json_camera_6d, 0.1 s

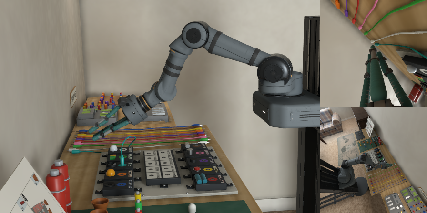R -237 102 1698, -84 53 7, 53 82 21, 23. Camera 515, -3 -98 -21
{"arm": {"position": [-0.237, 0.102, 1.698], "rotation": [-0.055, -0.210, 0.976, 0.535, 0.819, 0.206], "gripper": 0.023}}

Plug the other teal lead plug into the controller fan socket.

{"arm": {"position": [-0.240, 0.103, 1.697], "rotation": [-0.055, -0.207, 0.977, 0.530, 0.823, 0.204], "gripper": 0.023}}
